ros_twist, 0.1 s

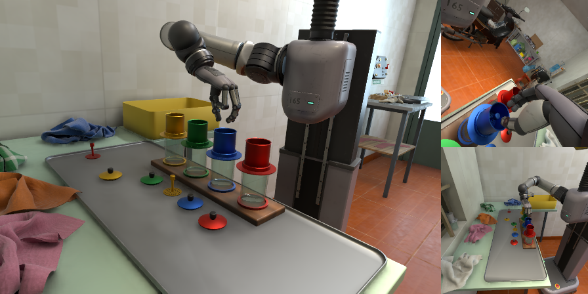R 371 -86 192, -3 9 -100, 1 100 9, 19, tips 12 24 105, 20 55 105, 5 55 105, -8 34 55. Base. Camera 910 288 327, -78 -55 -30, -59 81 6

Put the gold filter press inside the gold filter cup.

twist: {linear: {x: 0.132, y: -0.140, z: -0.013}, angular: {x: -0.07, y: -0.07, z: 0.62}}
gripper: {position: 0.024}
thumb: {thumb_x: 0.000, thumb_y: 0.000, thumb_z: 0.000}
index: {index_x: 0.000, index_y: 0.000, index_z: 0.000}
middle: {middle_x: 0.000, middle_y: 0.000, middle_z: 0.000}
ring: {ring_x: 0.000, ring_y: 0.000, ring_z: 0.000}
cmd_vel: {linear: {x: 0.000, y: 0.000}, angular: {z: 0.00}}
